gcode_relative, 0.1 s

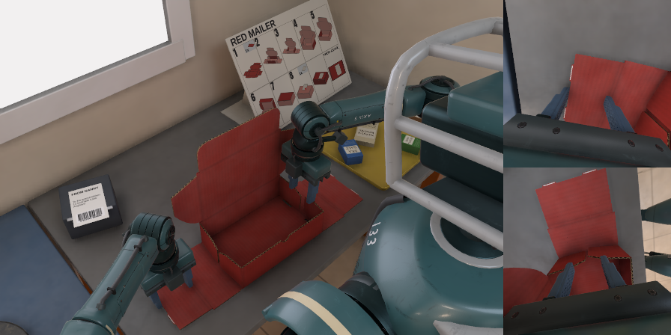R 417 -106 80, 1 0 -100, -100 -1 -1, 49. L 413 254 14, 0 -4 -100, 1 -100 4, 64. Base. Camera -74 416 836, 57 -44 -69, -61 -79 -1

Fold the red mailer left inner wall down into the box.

T1 G91 G1 X0.0 Y0.0 Z0.0 A0.0 B0.0 C0.0 S52.8
T2 G91 G1 X0.1 Y-1.5 Z3.1 A0.0 B0.0 C0.0 S62.3
